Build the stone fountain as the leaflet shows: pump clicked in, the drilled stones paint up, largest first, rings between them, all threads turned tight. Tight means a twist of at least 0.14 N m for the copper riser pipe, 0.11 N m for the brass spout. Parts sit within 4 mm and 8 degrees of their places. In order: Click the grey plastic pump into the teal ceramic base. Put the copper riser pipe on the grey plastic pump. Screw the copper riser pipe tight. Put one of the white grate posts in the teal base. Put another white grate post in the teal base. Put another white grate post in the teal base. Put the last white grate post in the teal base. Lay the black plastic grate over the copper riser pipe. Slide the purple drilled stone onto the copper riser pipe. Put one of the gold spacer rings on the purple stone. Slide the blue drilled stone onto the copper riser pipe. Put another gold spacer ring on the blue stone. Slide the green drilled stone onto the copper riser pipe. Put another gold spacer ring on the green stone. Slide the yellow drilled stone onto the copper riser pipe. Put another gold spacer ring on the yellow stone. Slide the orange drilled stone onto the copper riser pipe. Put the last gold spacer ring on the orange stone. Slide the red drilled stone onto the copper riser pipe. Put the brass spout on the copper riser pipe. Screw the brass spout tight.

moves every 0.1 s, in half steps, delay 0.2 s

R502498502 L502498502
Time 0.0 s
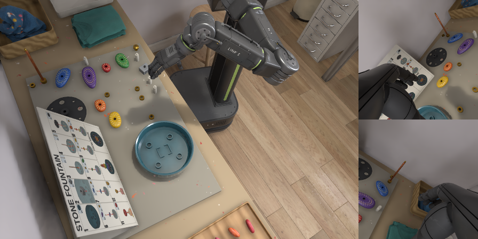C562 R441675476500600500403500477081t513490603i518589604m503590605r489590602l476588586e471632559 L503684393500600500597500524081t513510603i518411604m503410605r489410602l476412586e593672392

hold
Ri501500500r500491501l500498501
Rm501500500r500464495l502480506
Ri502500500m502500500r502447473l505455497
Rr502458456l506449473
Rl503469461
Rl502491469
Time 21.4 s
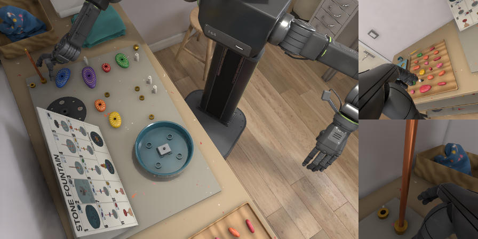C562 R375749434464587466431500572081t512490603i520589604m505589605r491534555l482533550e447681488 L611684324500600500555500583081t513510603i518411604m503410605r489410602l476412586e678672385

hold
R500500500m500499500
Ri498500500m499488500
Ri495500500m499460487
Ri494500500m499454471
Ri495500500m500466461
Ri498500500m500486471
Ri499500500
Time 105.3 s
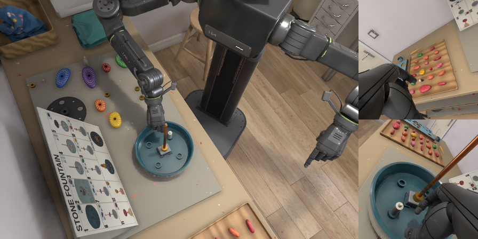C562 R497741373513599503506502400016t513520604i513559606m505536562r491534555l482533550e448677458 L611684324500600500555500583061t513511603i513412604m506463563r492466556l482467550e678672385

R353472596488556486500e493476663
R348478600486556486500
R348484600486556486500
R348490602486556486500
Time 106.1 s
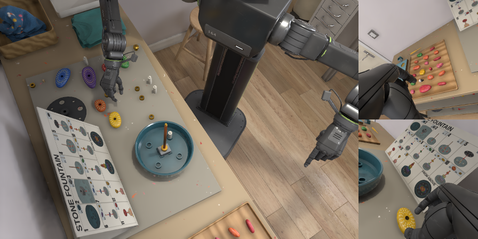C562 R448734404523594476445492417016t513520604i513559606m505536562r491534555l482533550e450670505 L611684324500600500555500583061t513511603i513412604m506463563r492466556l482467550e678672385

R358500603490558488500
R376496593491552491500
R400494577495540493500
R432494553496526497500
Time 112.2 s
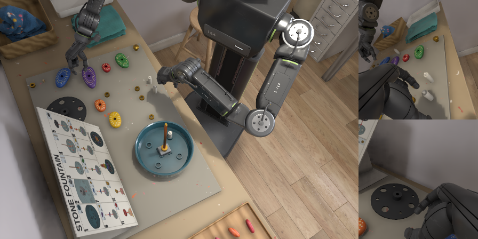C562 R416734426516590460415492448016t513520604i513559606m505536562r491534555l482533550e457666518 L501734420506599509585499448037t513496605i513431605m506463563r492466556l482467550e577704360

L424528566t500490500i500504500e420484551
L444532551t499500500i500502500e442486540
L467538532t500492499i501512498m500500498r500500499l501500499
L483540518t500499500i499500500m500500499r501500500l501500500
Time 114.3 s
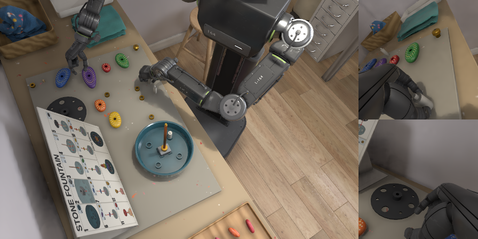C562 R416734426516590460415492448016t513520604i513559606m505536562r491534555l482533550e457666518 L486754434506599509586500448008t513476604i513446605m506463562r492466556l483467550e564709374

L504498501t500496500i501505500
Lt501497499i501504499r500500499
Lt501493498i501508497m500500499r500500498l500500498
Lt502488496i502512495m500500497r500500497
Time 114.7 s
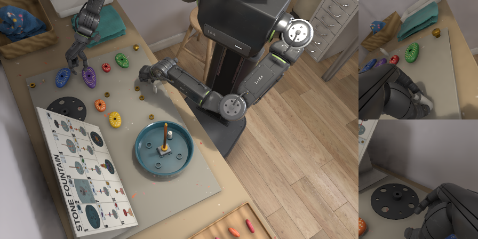C562 R416734426516590460415492448016t513520604i513559606m505536562r491534555l482533550e457666518 L486754434506599509586500448005t513474605i513449606m506463562r492466555l483467550e564709374

Lt501488496i502511496
Lt501487496i502511496m500500497r500500498l501500498
Lm500500497r500500498
L502496500r500500498l501500498
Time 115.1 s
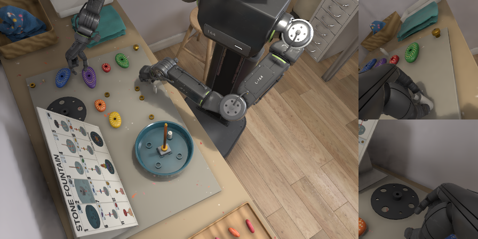C562 R416734426517590460415492448016t513520604i513559606m505536562r491534555l482533550e457666518 L486754434506599509586500448004t513473604i514450605m506463559r492466553l482467548e564709374

L502480498
L499460492m500500498r500500498l500500498
L494436471
L486422443
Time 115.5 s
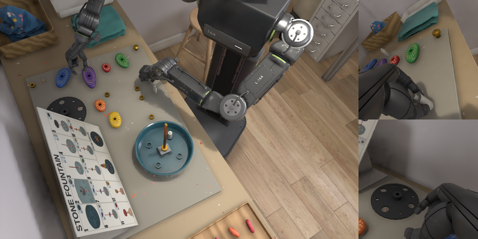C562 R416734426516590460415492448016t513520604i513559606m505536562r491534555l482533550e457666518 L486752434505599509585500448004t513473604i513450605m506463556r492467551l483467546e563708374

L478418410m500500498r500499498l500499499e497430447
L473420381e502420442
L471424361500498500500e510424443
L475430349e517440454
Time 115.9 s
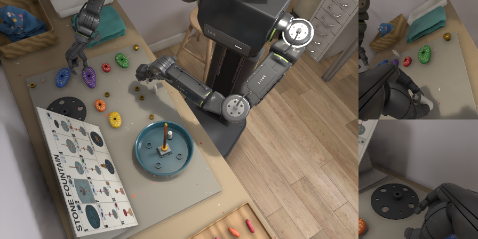C562 R416734426517590460415492448016t513520604i513559606m505536562r491534555l482533550e457666518 L482740422506599509585500448004t513473604i513450605m506463554r492466549l482466544e563699366

L482436342t502487496m500499499r499499499l500499499e522452461
R504498501 L490442341e523462467
L501448338e525466469
L509450338e524466471
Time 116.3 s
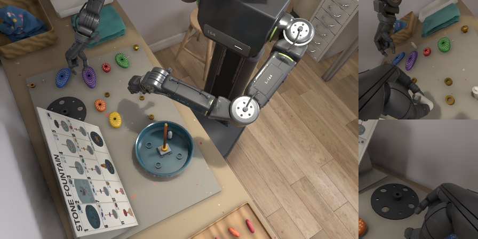C562 R416734426516590460415492448016t513520604i513559606m505536562r491534555l482533550e457666519 L479730397506599509586500449005t513473604i513450605m506462553r492465548l482465543e567690359

L521456337e526470473
L533464339e528472474
L549482341500502500500e534470473
L558502347e536474475
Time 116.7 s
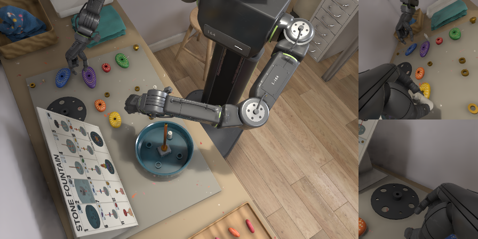C562 R416734426516590460415492448016t513520604i513559606m505536562r491534555l482533550e457666519 L480723371506599509586500449005t513473604i513450605m506462553r491465548l482465543e571685354

L569536358
L573566373
L571596397
L564612420
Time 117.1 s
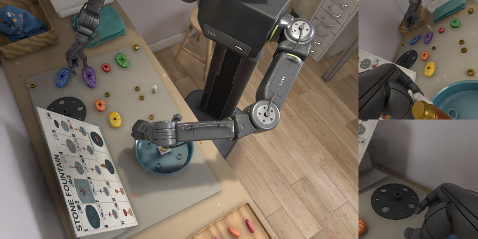C562 R416734426516590460415492448016t513520604i513559606m505536562r491534555l482533550e457666519 L490727348505599509585500448005t513473604i513450605m506462553r491465548l482465543e577684351

L548604446
L533584468
L518554486
hold
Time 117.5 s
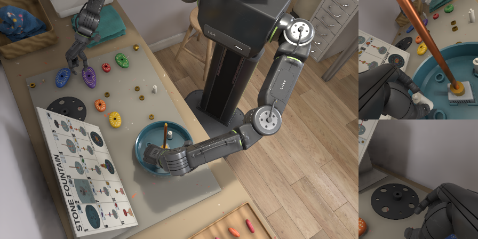C562 R416734426516590460415492448016t513520604i513559606m505536562r491534555l482533550e457666519 L498743337506599510585500448005t513473604i513450605m506462553r491465548l482465543e579691352

hold
hold
hold
hold
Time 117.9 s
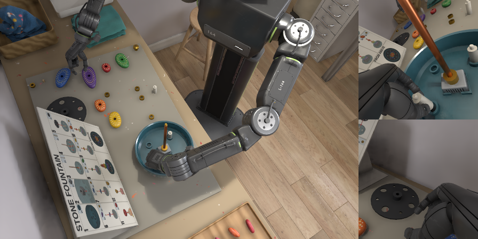C562 R416734426516590460415492448016t513520604i513559606m505536562r491534555l482533550e457666519 L499747336506599509585500448005t513473604i513450605m506462553r491465548l482465543e579692353

L502500502498500502500
L502504502495500503500
L501510504
L502512502
L504512503
L504510503
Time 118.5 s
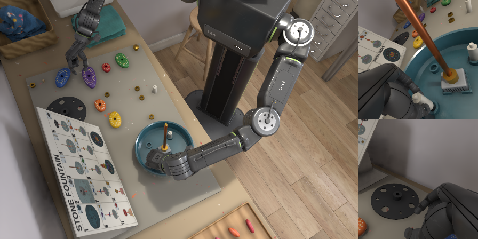C562 R416734426516590460415492448016t513520604i513559606m505536562r491534555l482533550e457666519 L499748337505600507585500448005t513473604i513450605m506462553r491465548l482465543e580693353

L504510503
L502510500
L502510500
L502510500
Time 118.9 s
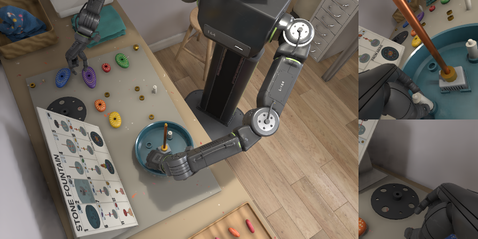C562 R416734426516590460415492448016t513520604i513559606m505536562r491534555l482533550e457666519 L499750337505600507585500448005t513473604i513450605m506462553r491465548l482465543e580694353

L504510501
hold
hold
hold
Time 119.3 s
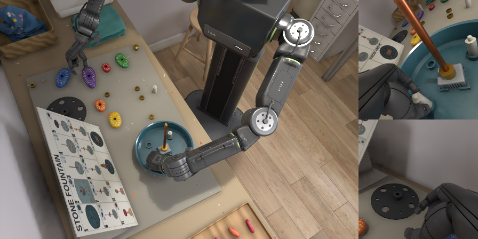C562 R416734426516590460415492448016t513520604i513559606m505536562r491534555l482533550e457666519 L499752336504600507585500448005t513473604i513450605m506462553r491465548l482465543e579695354

L502498502
hold
Lt503487496r500499499
hold
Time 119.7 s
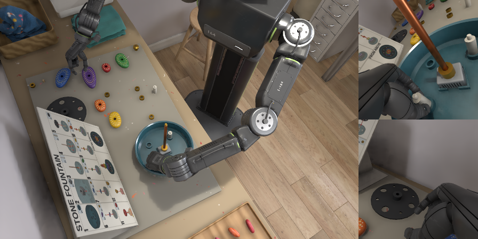C562 R416734426516590460415492448016t513520604i513559606m505536562r491534555l482533550e457666519 L499752337504600507585500448005t513473604i513450605m506462553r491465548l482465543e579695354

Lt502490497i501508497
Lt500497499i500503499
Lt499501500i500499500r500501501
Lt499502500i500499500
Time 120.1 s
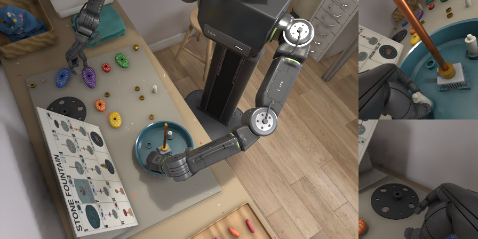C562 R416734426516590460415492448016t513520604i513559606m505536562r491534555l482533550e457666519 L499752337504600507585500448006t514474604i513449605m506462553r491464547l482465543e579695354

Lt499502500i500499500
Lt499502500i500498500
Lt500505500i500494500m500500501r500500501l500500501
Lm500501505r500500503l500501503
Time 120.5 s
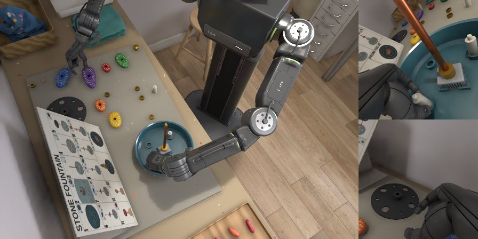C562 R416734426516590460415492448016t513520604i513559606m505536562r491534555l482533550e457666519 L499752337504600507585500448009t513476604i513447605m506462553r492465548l482465543e579695354

Lt500503500r500501503l500501502
Li500498500m499500505r500501505l501502503
L504496501m499500505l501501503
L502482500m500500502r500500503
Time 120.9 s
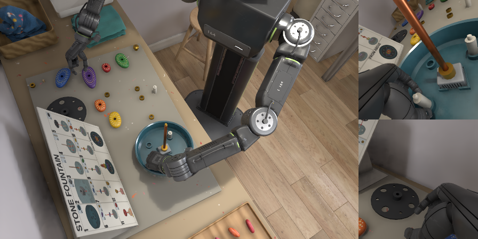C562 R416734426516590460415492448016t513520604i513559606m505536562r491534555l482533550e457666519 L499752337504600507585500448015t513480604i513442605m506463558r492466551l482467546e579695354

L500466500t499503500i499498500m500500502r500500502e503478490
L498450502500498502500i499498500l500500501e506474485
L495442503r500500501l500500501
L490434511t500501500i500499500m500500501l500500501
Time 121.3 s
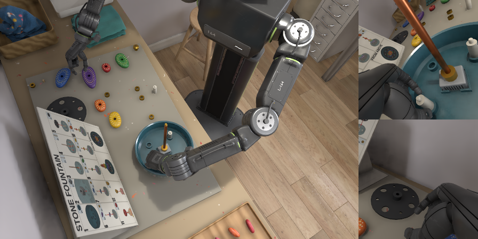C562 R416734426517590460415492448016t513520604i513559606m505536562r491534555l482533550e457666519 L498747337504600507586500448019t512482604i512439605m505463561r492466555l482467549e580692353

L481426521502500500500l500500501
L468410540m500501501
L453396562
L441398591502500498500
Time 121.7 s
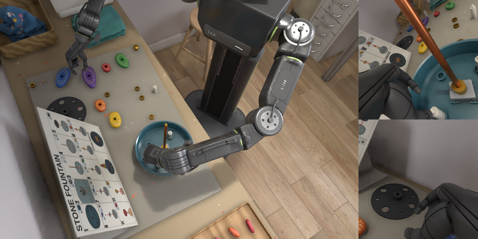C562 R416734426516590460415492448016t513520604i513559606m505536562r491534555l482533550e457666519 L495737339504600507586500449019t512483604i513439605m505463562r492466555l482467550e580688351

L435410616e456462510
L440442639e458476514
L447474656502502500500e461490519
L462500664
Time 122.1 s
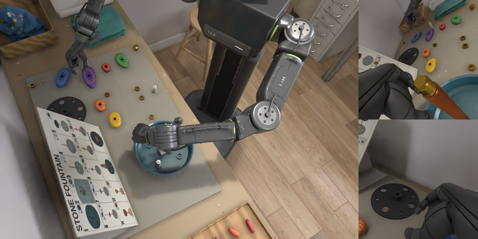C562 R416734426517590460415492448016t513520604i513559606m505536562r491534555l482533550e457666519 L484722359505600508586500449019t512483604i513439605m505464562r492466555l482467550e574682352

L478520669500502502500
L498532671500500502500
L514538672500498502500
L531544668
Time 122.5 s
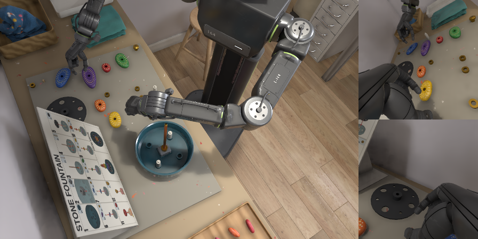C562 R416734426517590460415492448016t513520604i513559606m505536562r491534555l482533550e457666519 L480724382505600507586499448019t512483604i513439605m505464562r492466555l482467550e570683355

L546550662502498500500e490528517
L556562647
L558570630504502499500
L549572596
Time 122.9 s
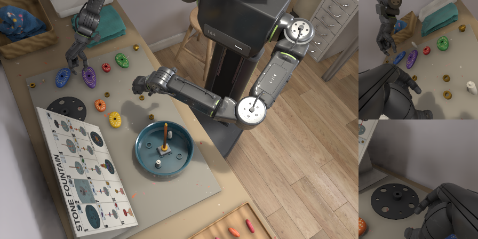C562 R416734426517590460415492448016t513520604i513559606m505536562r491534555l482533550e457666518 L486734410505600507586500450019t512483604i513439605m505464562r492466555l482467550e569688357

L535566564
L521546533502502500500
hold
hold
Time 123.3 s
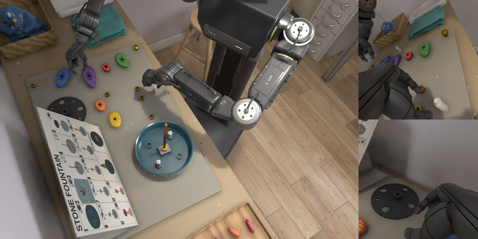C562 R416734426517590460415492448016t513520604i513559606m505536562r491534555l482533550e457666518 L491743420505600508586500449019t512483604i513439605m505464562r492466555l482467550e569695360

hold
hold
hold
L502510500
L502522502
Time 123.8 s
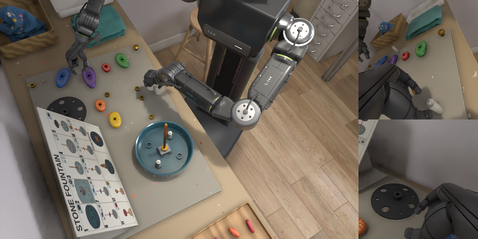C562 R416734426516590460415492448016t513520604i513559606m505536562r491534555l482533550e457666518 L492744421505599509586500448019t512483604i513439605m505464562r492466555l482467550e569696360

L501536504
L501544506t500497500i500503500
L503544505502500500500t500495500i500505500
L505538505t500495500i500505500
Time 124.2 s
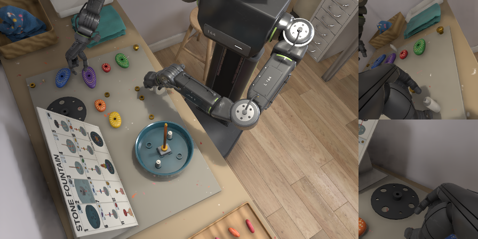C562 R416734426516590460415492448016t513520604i513559606m505536562r491534555l482533550e457666518 L492749421505599509586500448018t513482604i513439605m505464562r492466555l482467550e569699362

L504526503t500496500i500505500
L504514503t500496500i500505500
Lt500496500i500505500
Lt500496500i500506500
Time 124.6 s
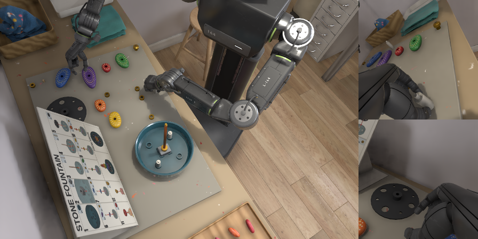C562 R416734426516590460415492448016t513520604i513559606m505536562r491534555l482533550e457666518 L492754422505599510585500448009t513477604i513445606m505464562r492466555l482467550e570701363

Lt500496500i501506500
Lt500499499i500503499
Lt500494498i501506497m500500499r500500499
Lt501490497i502510496m500500497r500500498l500500498
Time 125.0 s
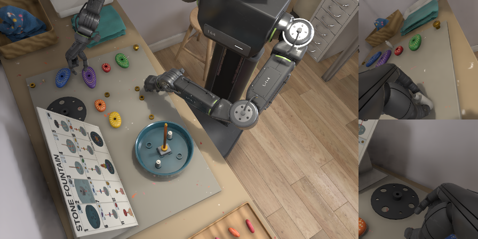C562 R416734426516590460415492448016t513520604i513559606m505536562r491534555l482533550e457666518 L492754422505599509585500448005t513474605i513449606m505464562r492466555l482467550e570701363

Lt501487496i502511496r500500497l501500498
Lm500500497
Lm500500497r500500498l501500498
Lr500500498
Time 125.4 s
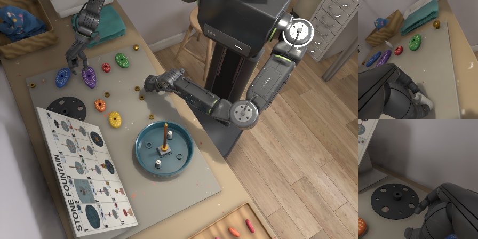C562 R416734426516590460415492448016t513520604i513559606m505536562r491534555l482533550e457666518 L492754422505599509585500448004t513473604i513450605m505464559r492466553l483467548e570701363

L502494500m500500497r500500498l500500498
L505480497500502500500
L512462490500504500500t502489497m500500497r500500498l500500498
L531448464500508500500
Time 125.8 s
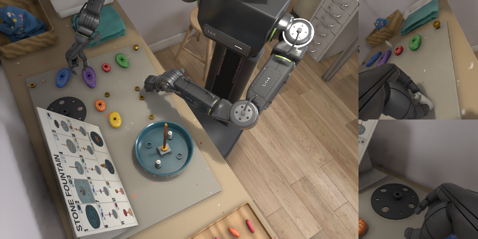C562 R416734426516590460415492448016t513520604i513559606m505536562r491534555l482533550e457666518 L492754422505599509585500448004t513473604i513450605m505463556r492467551l483467546e570701363

L554444433500510500500e553454443
L574444404500510500500m500499499r500499498l500499499
L587446383500510500500
L593448370500510500500
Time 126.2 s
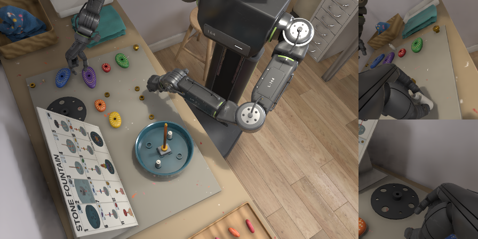C562 R416734426517590460415492448016t513520604i513559606m505536562r491534555l482533550e457666518 L498746413505599509583501444004t513473604i513450605m505463554r492466549l482467544e577695355

L594450366500510498500
L594452364500510498500
L592456362500510498500m500500499r499499499l500499499
L587464357500510498500
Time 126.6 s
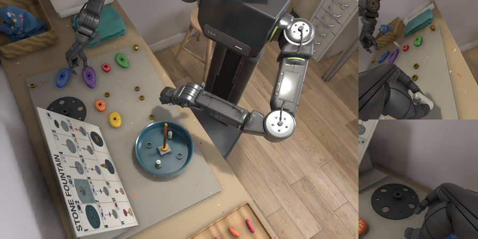C562 R416734426517590460415492448016t513520604i513559606m505536562r491534555l482533550e457666519 L512738392506599509580501440004t513473604i513450605m505462553r492466548l482466544e596688346

L576472351500508500500e591470489
L550492346500508500500
L522512346500510500500
L490538361500512498500
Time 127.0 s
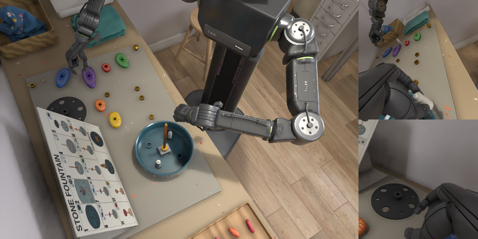C562 R416734426516590460415492448016t513520604i513559606m505536562r491534555l482533550e457666518 L524733369506599508577501436004t513473604i513450605m505462552r491465547l482465543e612684344

L468558384500516498500
L465568420498516500500
L473566452498514500500
L487546476
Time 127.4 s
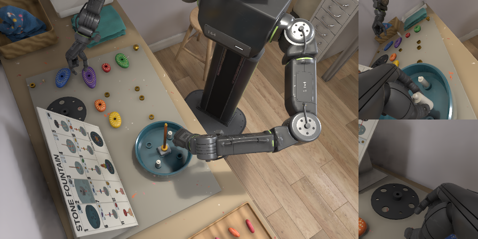C562 R416734426516590460415492448016t513520604i513559606m505536562r491534555l482533550e457666518 L520742348508599509571501430004t513473604i513450605m505462552r491465547l482465543e604687345

hold
L501510496498502502500
hold
hold
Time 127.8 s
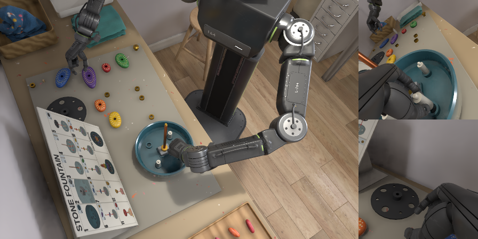C562 R416734426516590460415492448016t513520604i513559606m505536562r491534555l482533550e457666519 L519746346508599508569500428004t513473604i513450605m505462552r491465547l482465543e599690346

hold
hold
L502504502498500500500
L502508502496500497500
L502512502
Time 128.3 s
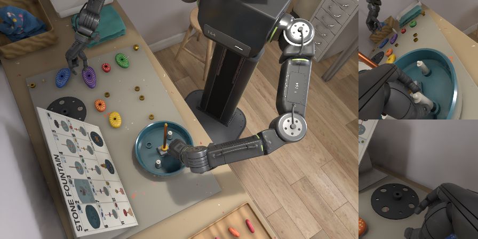C562 R416734426516590460415492448016t513520604i513559606m505536562r491534555l482533550e457666519 L519747346507599507569500428004t513473604i513450605m505462552r491465547l482465543e599690346

L502512500
L502512500
L502510500
L502510502
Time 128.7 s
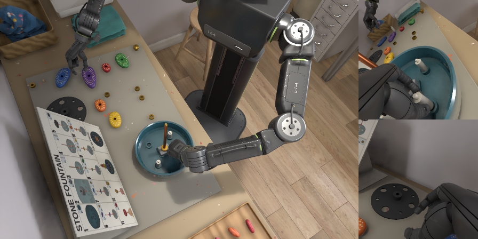C562 R416734426516590460415492448016t513520604i513559606m505536562r491534555l482533550e457666519 L519749346509599506569498428004t513473604i513450605m505462552r491465547l482465543e598691346

L502510502
L502512502
L502512500
hold
